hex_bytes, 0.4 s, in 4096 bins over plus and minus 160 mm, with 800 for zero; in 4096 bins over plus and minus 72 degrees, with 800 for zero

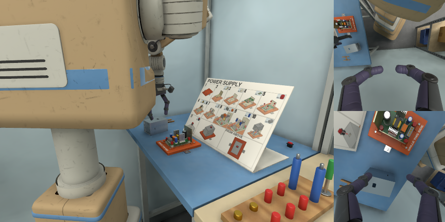R -43 237 794, 0 100 0, -65 0 -76, 80, tips 0 -49 146, 0 48 147. L -360 -77 706, 0 100 0, -91 0 -41, 25, tips 0 21 130, 0 -20 130. Base. Camera 350, -1 27 96, 100 3 0

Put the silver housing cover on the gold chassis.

6777377A88047F93EF5D68008008008008008007FF804800800800800CE8800800800800800800800800800
